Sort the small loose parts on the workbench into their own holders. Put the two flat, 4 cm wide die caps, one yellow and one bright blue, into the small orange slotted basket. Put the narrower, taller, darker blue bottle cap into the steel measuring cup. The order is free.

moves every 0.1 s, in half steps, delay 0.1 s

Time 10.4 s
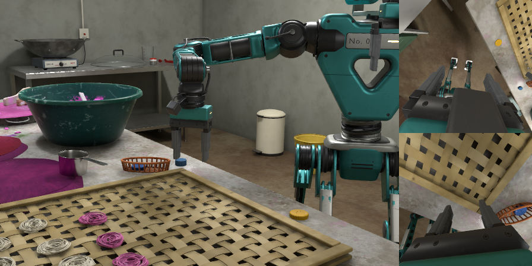C514 R498585529500600500404500528062e494530603 L603526493500600500402500518094e673483512

R583500432500514500500
R583502432501514498500
R583502432501516498500e533526416
R583500432500514500500e530504417
R583500432500514500500e534498419
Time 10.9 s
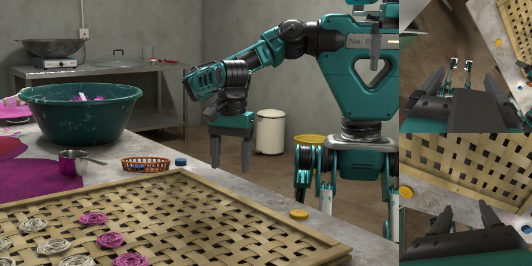C514 R521585510500600501409500542062e502545579 L603526493500600500402500518094e673483512

R583500432498514499500e538494420
R583502432498514499500e547500423
R581506433500514500500e557506426
R572524440500514500500
R564542449498514499500
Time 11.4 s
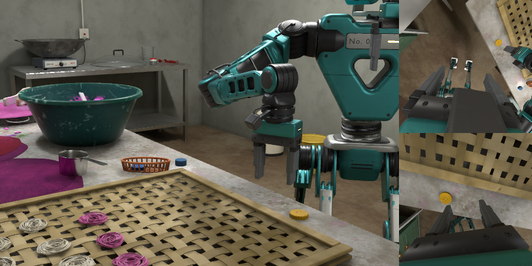C514 R544585491500600501415500553062e514545557 L603526493500600500402500518094e673483512

R541548467498510499500
R521544484499508502500
R508526493
hold
hold
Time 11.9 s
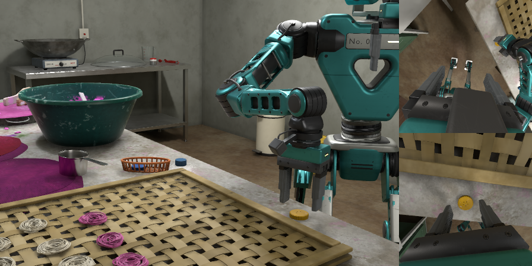C514 R554596483499600501421499561062e524549550 L603526493500600500402500518094e673483512

hold
hold
hold
R497500501
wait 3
R500512500
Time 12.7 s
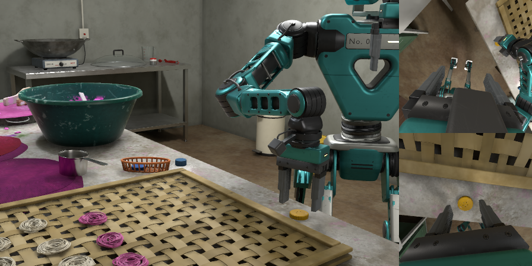C514 R553596483499600500421499561062e524549550 L603526493500600500402500518094e673483512

R500522500
R500524500
R501520498499500497473
R502514501
R500508500500500500500
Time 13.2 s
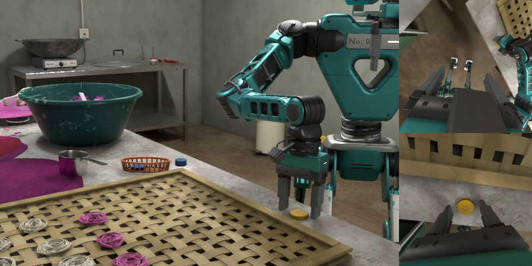C514 R553600483500600500421500561062e524551550 L603526493500600500402500518094e673483512

hold
hold
hold
hold
hold
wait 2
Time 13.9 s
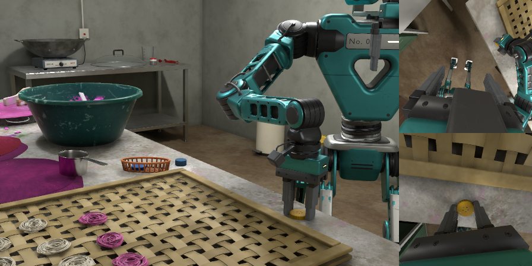C514 R553601483500600500421500561039e525551551 L603526493500600500402500518094e673483512

R499478502500498500505
R496456504500496500500
R479440519500492500500
R462436537500488500500
R442454554500486500500
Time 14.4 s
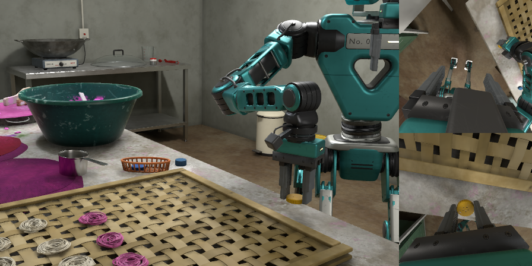C514 R550591486500600500418500557039e521548551 L603526492500600500402500518094e673483512

R429480565501484498500
R422494571503484499500
R421496572502486501500
R423494573500484500500
R423496573500484500500
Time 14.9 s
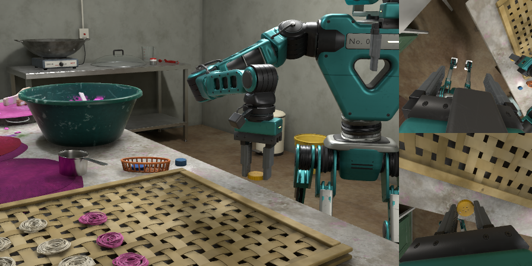C514 R530586504500600499411500545039e505543570 L603526493500600500402500518094e673483512

R422496571500484500500
R422496571502486501500
R422494571502486501500
R422496571500484500500
R422496571501484498500
